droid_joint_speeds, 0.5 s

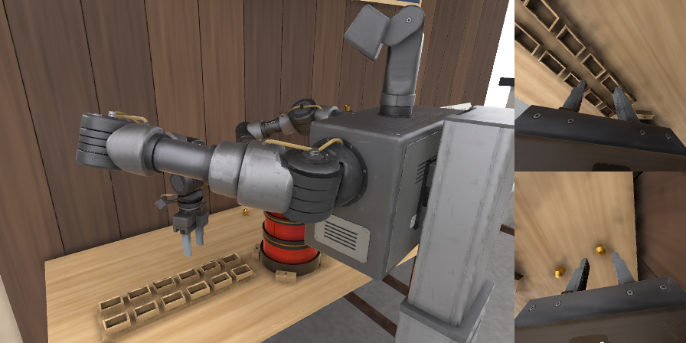R joints 93 -2 -129 45 -62 29 -117, 665 -132 70, 0 0 -100, 98 -19 0, 42. L joints 100 35 -113 116 -71 1 13, 466 245 113, 0 0 -100, 41 -91 0, 50. Torso joints 682. Base. Camera -227 657 631, 68 -65 -35, -69 -72 0

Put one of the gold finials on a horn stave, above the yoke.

[-0.09, -0.05, -0.06, -0.12, 0.06, 0.03, -0.03, 0.62, 0.00, 0.00, 0.00, 0.00, 0.00, 0.00, 0.00, 0.55, 0.000, 0.000, 0.000, 0.000]
